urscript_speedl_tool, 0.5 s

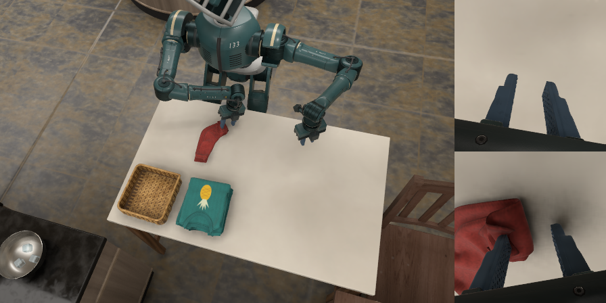R -111 1380 862, -27 95 -13, 87 30 40, 46. L 221 1254 688, 0 100 0, 95 0 32, 30. Base. Camera 1407, -7 88 46, 100 8 0

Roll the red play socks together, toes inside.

speedl(in_tool([-0.001, -0.033, 0.023, -0.17, -0.01, 0.00]), a=5) # right
rq_move(147) # right
speedl(in_tool([0.000, 0.000, 0.000, 0.00, 0.00, 0.00]), a=5) # left
rq_move(185) # left
set_base([0.000, 0.000, 0.000])
